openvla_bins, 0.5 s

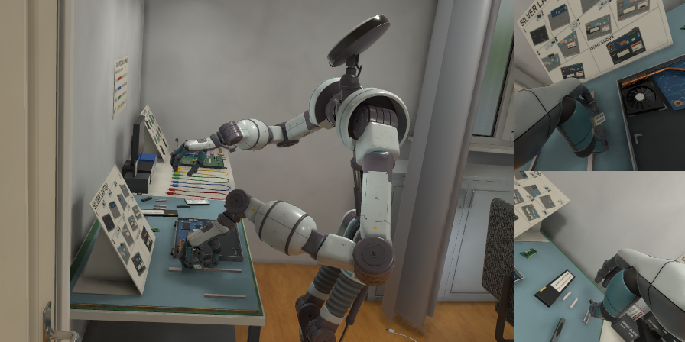R -308 -7 2167, -50 84 21, -81 -37 -46, 46, tips 21 25 153, 34 91 155, 9 92 155. L -187 313 1664, -10 96 25, 91 -1 41, 17, tips 24 -32 134, 26 -84 135, 9 -54 93. Base. Camera 751, 11 -96 -25

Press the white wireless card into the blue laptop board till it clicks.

128 128 128 128 128 128 99 128 128 128 128 128 128 128 128 128 128 130 128 128 128 128 34 128 126 128 128 129 128 128 128 128 128 128 128
